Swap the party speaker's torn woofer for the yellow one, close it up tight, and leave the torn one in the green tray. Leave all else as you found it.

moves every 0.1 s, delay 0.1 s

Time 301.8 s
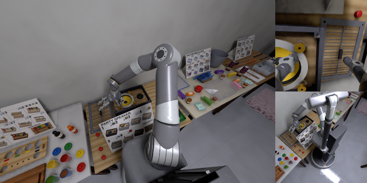C550 R448689372481598492409479464110t500433676i530625657m500565679r470624657e533559351

R506501476
R502499472
R494500471
R485501479t500508502
R482501489t500510502
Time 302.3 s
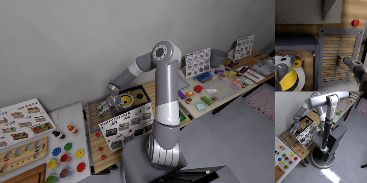C550 R448690361481598493409480464116t500426675i530625657m500565679r470624657e531554348

R485500508t500509502
R491500523t500503501
R498500528t500498500
R506500527t500493499e512511509
R514501520t500490499e516508506
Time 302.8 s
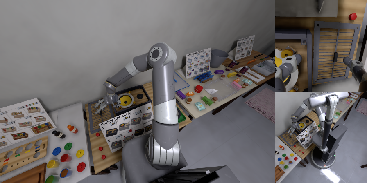C550 R442690368481598492409479464101t500441677i530625657m500565679r470624657e528558350

R519501511t500488498e515501501
R516501492t500490498e510494495
R509500477t500496499e503488491
R501500473500500500500t500501500e497488491
R494500474t500506501
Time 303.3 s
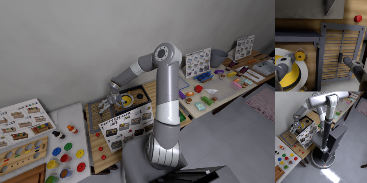C550 R449690366481598493409479464117t500425674i530625657m500565679r470624657e533558350

R486500480t500510502
R482500489t500511502
R484500507t500510502
R490500523t500505501
R499500528t500499500
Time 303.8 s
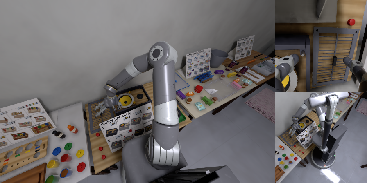C550 R443690362481598492409479464105t500437676i530625657m500565679r470624657e528556349

R507500526t500494500
R514501520t500490499
R518501512t500487499
R516501493t500488498
R509500477
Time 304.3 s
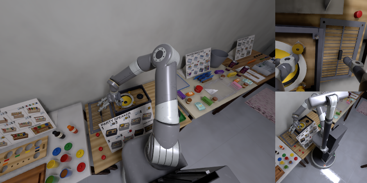C550 R447691371480598492409479464110t500432676i530625657m500565679r470624657e532560351

R501499472t500499500
R494500474t500506501
R487500481t500510502
R483500489t500512502
R484500507t500511502
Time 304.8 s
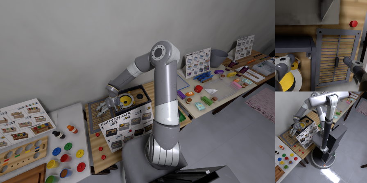C550 R446690359481598492409479464115t500427675i530625657m500565679r470624657e529555348

R490500523t500506501e501515512
R498500528t500499500
R506501527
R513501520t500490499
R518501511t500488499
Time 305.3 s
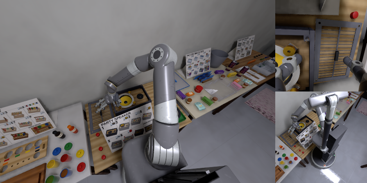C550 R444690370480598492409479464102t500440677i530625657m500565679r470624657e530560352

R516500493t500489499
R510500478t500494499
R502500472t500499500
R494500473t500505501
R486500480t500509501
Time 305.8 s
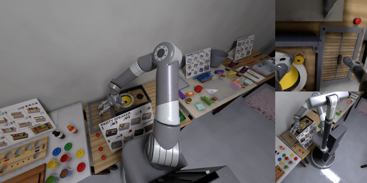C550 R449691363481598493409479463119t500423674i530625657m500565679r470624657e532556349

R482500489t500511501
R484500507t500510501
R490500523t500506501
R499500529t500500501
R507501527t500495500
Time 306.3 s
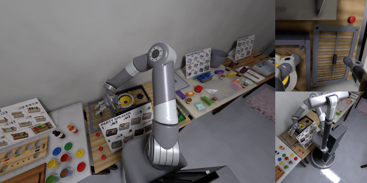C550 R442690365480598492409479464102t500440676i530625657m500565679r470624657e527557350

R514501520t500491500
R517500514t500488499
R512500506t500488499
Rt500494499
Rt500500499
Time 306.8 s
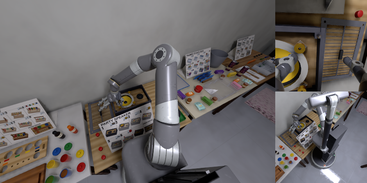C550 R447691373480598492409478464112t500430676i530625657m500565679r470624657e532560352

Rt500502500
R501500498t500502500
R504501487
R506501476e503492493
R502500472
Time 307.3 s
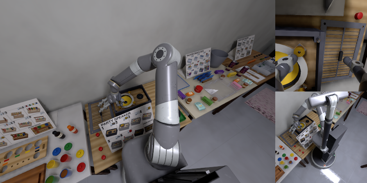C550 R449691369480598493409479463113t500429675i530625657m500565679r470624657e532559350

R494500472t500506501
R485500479t500509502
R481500489t500511502
R484500507t500510502
R490501523t500504500
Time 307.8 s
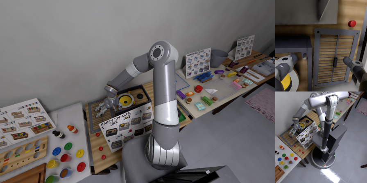C550 R445691359481598493409480464111t500431676i530625657m500565679r470624657e528555348

R498500528t500499500
R506500526t500494499
R514501520t500491499
R518501512t500488499
R516501493t500489499
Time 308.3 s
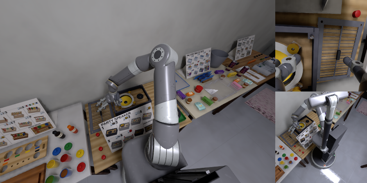C550 R445691371480598492409479463106t500436676i530625657m500565679r470624657e530560352

R510500479t500495499
R505500482t500501500
hold
R499500498t500508501
Rt500509501
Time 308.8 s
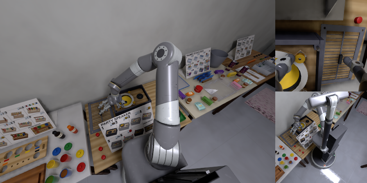C550 R450691366481598492409479463117t500426675i530625657m500565679r470624657e532557349

R498497499t500510502
R498485502t500511502
R500474508t500511502
R507479525e517501500
R514492542t500499500
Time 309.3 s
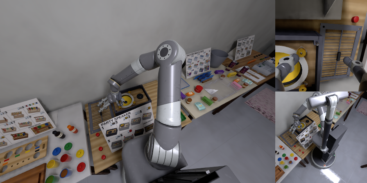C550 R450684369480598493409479463107t500435676i530625657m500565679r470624657e535554347

R517500551t500496499
R516502551
R517502550
R517502550
R516502549
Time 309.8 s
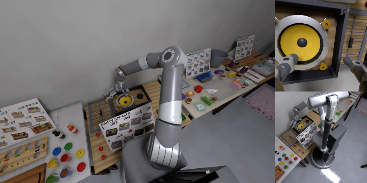C550 R460684396480598492409478464110t500433676i530625657m500565679r470624657e542563353

R515503545
R513502539
R510501531
R506501518
R502500506
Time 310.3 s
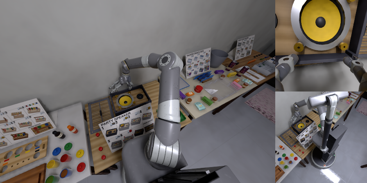C550 R467685417480598492409478464110t500432676i530625657m500565679r470624657e542573359

hold
hold
R500507499e502505502
R500513499e501508504
R500513500501501499500e499506503
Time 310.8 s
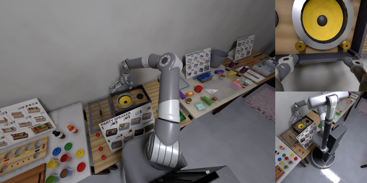C550 R467687417480598492409479464110t500432676i530625657m500565679r470624657e542574360

R501508498e500502501
R504505486500500500500
R506502476
R502500472
R493500472t500504501
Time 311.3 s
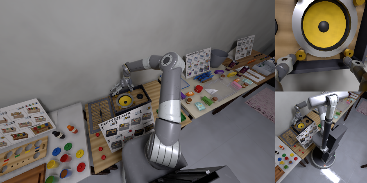C550 R469690411481598493409480464115t500427675i530625657m500565679r470624657e544573358

R485501479t500508502
R482501488t500509502
R484501507t500508502
R490500522t500503500
R499500528t500499500
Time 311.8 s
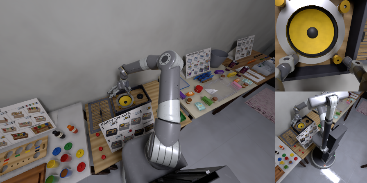C550 R462690407481598492409480464106t500436677i530625657m500565679r470624657e542571358

R507500527t500494499
R514501520t500491499
R520500512t500488499
R518500493t500489498
R510500477
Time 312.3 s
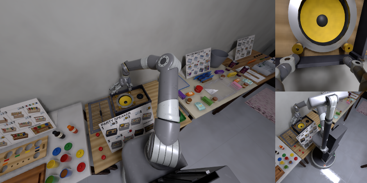C550 R467690416481598492409479464110t500433676i530625657m500565679r470624657e541576360

R500500472t500499500e509488492
R493501474t500504501
R486501481t500508502
R483500489t500510502
R484500506t500509502
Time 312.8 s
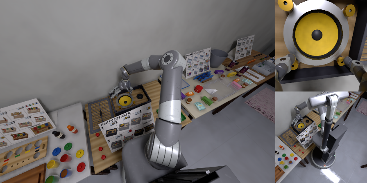C550 R465690404481598493409480465115t500428675i530625657m500565679r470624657e544570357

R490500522
R499500529t500501500
R507500528t500495499
R514501520t500491499
R518501512t500488499
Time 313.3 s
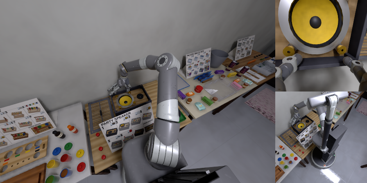C550 R462690413481598492409479464100t500442677i530625657m500565679r470624657e540575360

R517501494t500488498
R511500477t500492498
R501499472t500498499
R493500473t500503501e503492495
R486501480t500507502
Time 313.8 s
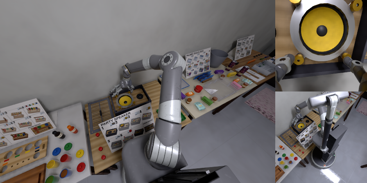C550 R468690408481598493409480464118t500424674i530625657m500565679r470624657e544571358

R483501489t500509502
R485500507t500509502
R490500522t500505501
R498500529t500501500
R507500528t500495500
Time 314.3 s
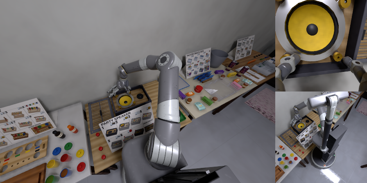C550 R461690409481598492409479465103t500439677i530625657m500565679r470624657e541573359

R515501521t500492499
R519500512t500488499
R517500493t500489498
R510500477t500493499
R501500472t500499500
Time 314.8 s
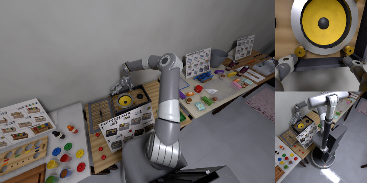C550 R468690414481598493409479464113t500429675i530625657m500565679r470624657e543575359

R493500474t500504501
R486501480t500507501
R482501489t500509501e494501502
R484500507t500509501e493510507
R490500522t500504501
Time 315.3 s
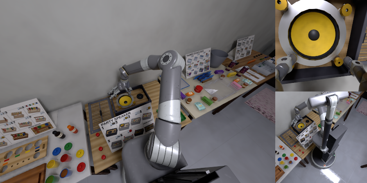C550 R463691404481598493409480464111t500431675i530625657m500565679r470624657e543570357

R499500529
R507500527t500495500
R515501521t500491499
R518501514t500488499
R514500507t500488499
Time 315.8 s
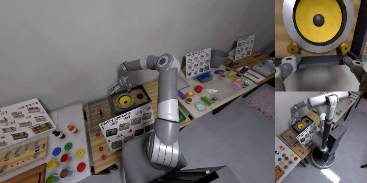C550 R465690416481598492409479464105t500437677i530625657m500565679r470624657e541576361

R504500502t500494499
Rt500500499
Rt500502500
R501499498t500502500
R504499487
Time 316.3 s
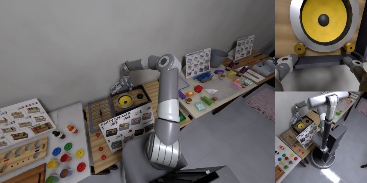C550 R467691417481598493409479464111t500431675i530625657m500565679r470624657e542577361

R505500475
R501500471
R493501472t500505501
R485501479t500508502
R482501489t500510502
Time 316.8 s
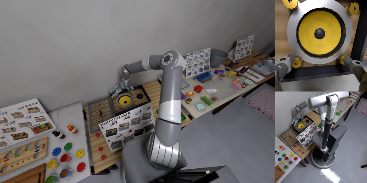C550 R467690405482598493409480464115t500427675i530625657m500565679r470624657e544570357

R485501507
R491501522t500502500
R499500527t500498500
R507500526t500494499
R515501520t500491499e507510504
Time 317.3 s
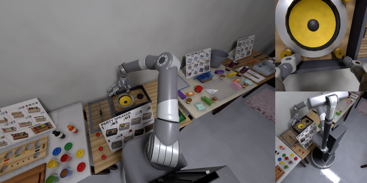C550 R462690412481598492409479464102t500440677i530625657m500565679r470624657e540574360

R519501512t500488499
R518501493t500489499
R510500477t500492499
R501499472t500499500
R493500473t500504500
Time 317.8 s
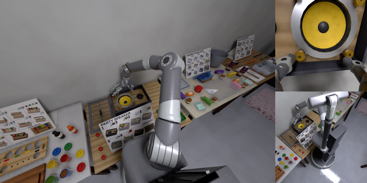C550 R469691411481598493409480464118t500424675i530625657m500565679r470624657e544573359

R486501480t500508501
R482501489t500509501
R484500506t500509501
R491500522t500505501
R499500529t500501501
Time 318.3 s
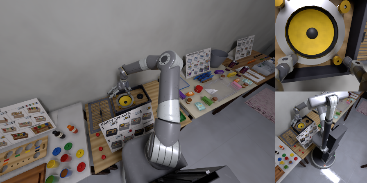C550 R462691406481598492409480465107t500435676i530625657m500565679r470624657e541571358

R507501527t500496500
R514501520t500492500
R519500513t500488499
R519501494t500488499e515497496
R511501477t500491498
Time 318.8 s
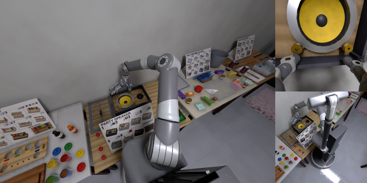C550 R467691416481598493409479464109t500433676i530625657m500565679r470624657e541576360

R501500471
R492499473t500501500
R486500480t500505501
R483500489t500508501
R485500507t500508501
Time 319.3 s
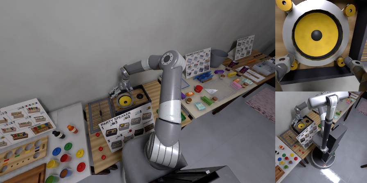C550 R465691404481598493409480464116t500426675i530625657m500565679r470624657e544570357

R490500522t500506501
R498500530
R506500531
R515502521t500493500
R518501514t500490500
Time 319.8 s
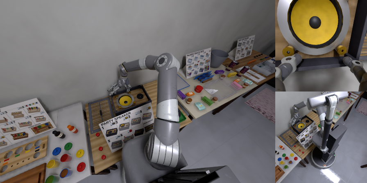C550 R463691414481598492409479464102t500441676i530625657m500565679r470624657e540575360

R514501506t500489499
Rt500493499
Rt500499500
Rt500502500
R500498500
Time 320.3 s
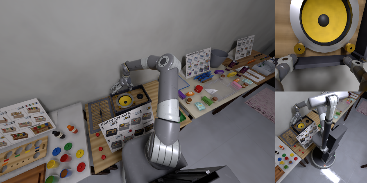C550 R467691417481598493409479464112t500430676i530625657m500565679r470624657e542576361

R500487499
R501477495e506487493
R508480482
R514490468
R517497460
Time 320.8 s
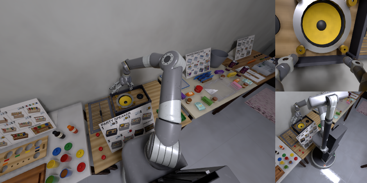C550 R469684411481598493409480464110t500432676i530625657m500565679r470624657e544571357

R516500459
R516502460
R515503463
R513502468e513489487
R510502475
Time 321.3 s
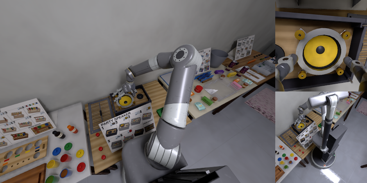C550 R477684390481598493409480464110t500432676i530625657m500565679r470624657e553559347

R507501486
hold
hold
hold
R499508501
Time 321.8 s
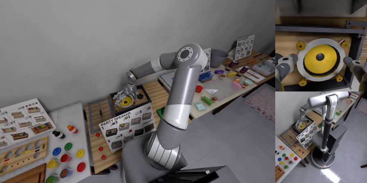C550 R480685385481598493409480464110t500432676i530625657m500565679r470624657e556556343

R499514501499499500500
R500514501
R501509499
R503504487
R506501475
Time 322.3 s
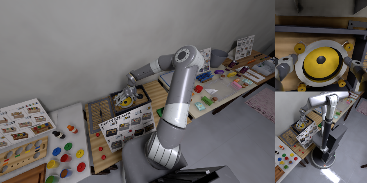C550 R480690384481598492409479464110t500432676i530625657m500565679r470624657e555560347

R502500472
R494500472t500505501
R485501479t500509502
R482501488t500511502
R484501507t500511502
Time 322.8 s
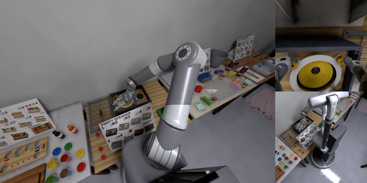C550 R478690372482598492409480464114t500428675i530625657m500565679r470624657e553554343

R490500523t500505501
R498500528t500499500
R507500526t500494499
R514501520t500491499
R518501512t500489498
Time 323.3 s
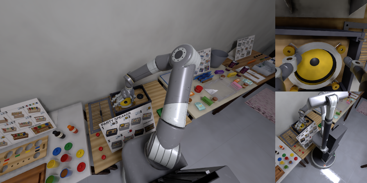C550 R476690383481598492409479463102t500440677i530625657m500565679r470624657e552558347

R516500493t500490498e512498493
R509499478t500495499
R502500472t500499500
R494500473t500505501
R486501479t500509502
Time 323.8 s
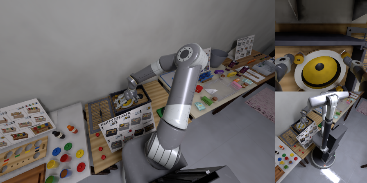C550 R481690376481598492409480463119t500423674i530625657m500565679r470624657e555556343

R482501489t500511502
R484501507t500511502
R490500523t500506501
R498500529t500500501
R506500527t500495500
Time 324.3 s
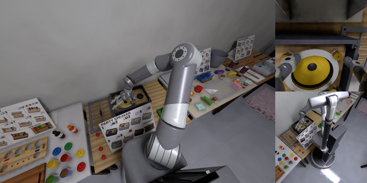C550 R474690378481598492409479464102t500440677i530625657m500565679r470624657e551556346

R514501520t500491499
R518501511t500489499
R516501493t500490498
R509500478t500495499
R502499472t500500499
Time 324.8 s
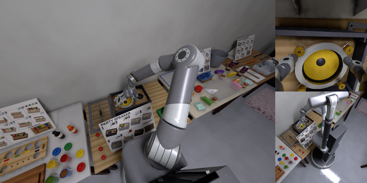C550 R480690382481598492409479463113t500429676i530625657m500565679r470624657e555559346

R494500473t500505501
R486500479t500509502e494496499
R482501489t500511502
R484501507t500510502
R490500523t500505501
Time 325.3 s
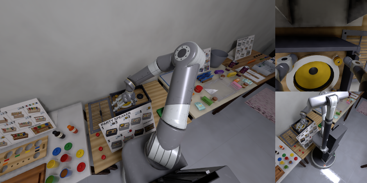C550 R476690372481598492409480464110t500432676i530625657m500565679r470624657e553554343

R498500529t500499500
R506500527
R514501520t500491499
R518501512t500489499
R515501493t500490499
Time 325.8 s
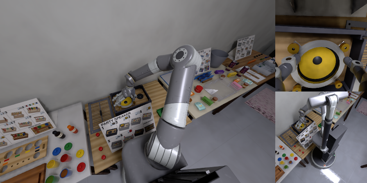C550 R478690384481598492409479463106t500436676i530625657m500565679r470624657e553559347

R509500478t500495499
R502499472t500499500
R494500472t500505501
R486500479t500510501
R482501489t500512502
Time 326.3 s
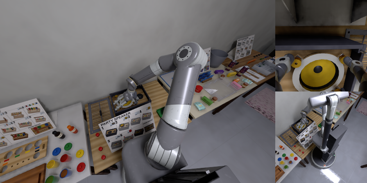C550 R480690373481598492409480464118t500424675i530625657m500565679r470624657e554555343

R484501507t500511501
R490500523t500505501
R499500528t500499500
R507501527t500494500
R513501520t500490499e512509504
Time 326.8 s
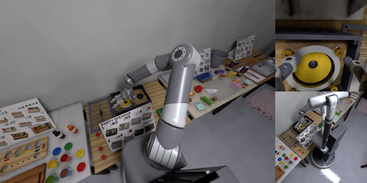C550 R475690380481598492409479464101t500442676i530625657m500565679r470624657e551557346

R517500514t500488499
R512500506t500489499
R504500502t500496499
Rt500501500
hold
